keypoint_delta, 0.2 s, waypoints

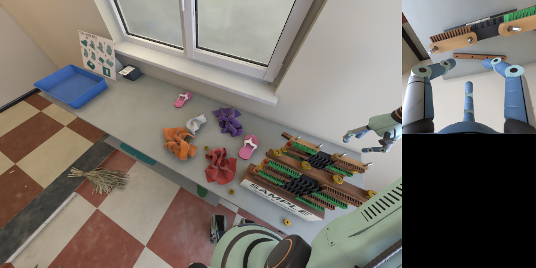R 638 491 283, 1 100 1, -30 0 95, 58, tips 0 -37 147, 32 19 146, -32 19 146. Base. Camera 774, 0 84 55, 100 0 0

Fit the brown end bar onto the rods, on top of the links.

R505566556463500491536500505t500499500i500500500m500500500 B500500500
